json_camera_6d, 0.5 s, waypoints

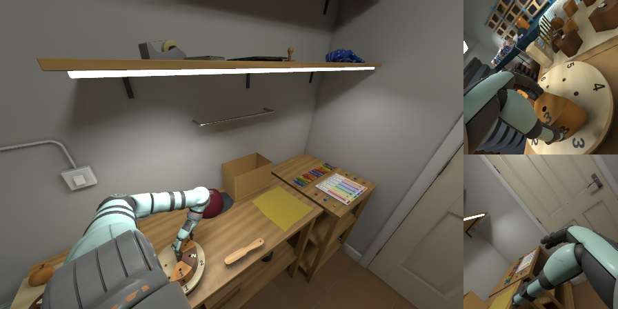R 426 434 160, -25 -45 86, 97 -19 18, 81, tips 13 -10 103, 18 89 104, 3 90 105. L -192 374 640, -4 93 38, 43 -32 84, 63, tips 13 -1 104, 18 -77 105, 4 -77 105. Base. Head 46 28. Camera 1538, -1 -88 -48
{"right": {"position": [0.426, 0.434, 0.160], "rotation": [-0.079, -0.876, -0.476, 0.966, -0.185, 0.179], "gripper": 0.081, "thumb": [0.013, -0.010, 0.103], "index": [0.018, 0.089, 0.104], "middle": [0.003, 0.090, 0.105]}, "left": {"position": [-0.192, 0.374, 0.640], "rotation": [-0.900, -0.200, 0.386, 0.433, -0.322, 0.842], "gripper": 0.063, "thumb": [0.013, -0.001, 0.104], "index": [0.018, -0.077, 0.105], "middle": [0.004, -0.077, 0.105]}, "base": [0.000, 0.000, 0.000], "head": [0.809, 0.489]}

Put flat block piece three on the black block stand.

{"right": {"position": [0.426, 0.434, 0.159], "rotation": [-0.081, -0.875, -0.477, 0.966, -0.187, 0.178], "gripper": 0.081, "thumb": [0.013, -0.010, 0.103], "index": [0.018, 0.089, 0.104], "middle": [0.003, 0.090, 0.105]}, "left": {"position": [-0.186, 0.306, 0.587], "rotation": [-0.948, -0.149, 0.282, 0.317, -0.347, 0.883], "gripper": 0.067, "thumb": [0.013, 0.001, 0.104], "index": [0.018, -0.079, 0.105], "middle": [0.004, -0.080, 0.105]}, "base": [0.000, 0.000, 0.000], "head": [0.808, 0.488]}
